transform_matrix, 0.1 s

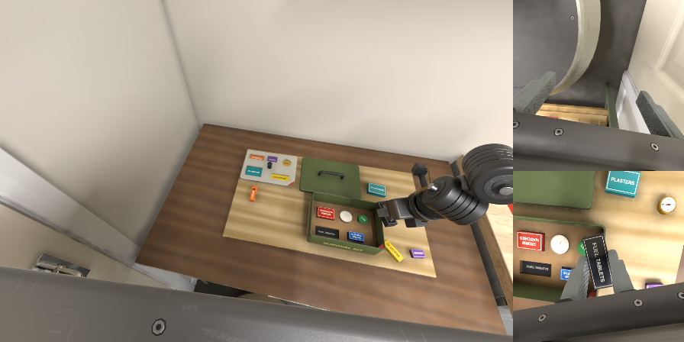R 432 -322 937, 31 8 -95, 24 -97 0, 27. L 71 274 425, 9 0 -100, 21 98 2, 110. Camera 122 9 1519, 57 7 -82, 12 -99 0
right matrix: 0.919 0.242 0.311 0.432 0.230 -0.970 0.076 -0.322 0.320 0.002 -0.947 0.937; gripper: 0.027
left matrix: -0.973 0.213 0.091 0.071 0.214 0.977 -0.004 0.274 -0.089 0.016 -0.996 0.425; gripper: 0.110

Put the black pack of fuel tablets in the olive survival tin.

right matrix: 0.858 0.422 0.291 0.426 0.401 -0.906 0.134 -0.301 0.320 0.002 -0.947 0.939; gripper: 0.025
left matrix: -0.973 0.212 0.091 0.072 0.213 0.977 -0.004 0.274 -0.090 0.016 -0.996 0.425
